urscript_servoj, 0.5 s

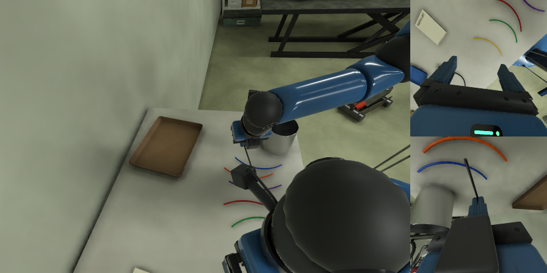R joints -27 22 67 -23 -93 -80, 539 -75 65, 12 -37 -92, 96 29 0, 2. L joints 8 12 108 3 -114 112, 505 266 192, 10 -3 -99, -87 -48 -8, 94. Torso joints 822. Camera 558 341 563, 16 -64 -75, -98 -18 -6
servoj([-0.4757, 0.3857, 1.1678, -0.3950, -1.6222, -1.3943]) # right
rq_move(249) # right
servoj([0.1424, 0.2120, 1.8784, 0.0502, -1.9923, 1.9515]) # left
rq_move(0) # left
set_torso([0.822])

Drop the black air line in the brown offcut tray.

servoj([-0.4627, 0.4124, 1.1453, -0.4017, -1.5948, -1.4006]) # right
rq_move(255) # right
servoj([0.1424, 0.2132, 1.8758, 0.0501, -1.9914, 1.9514]) # left
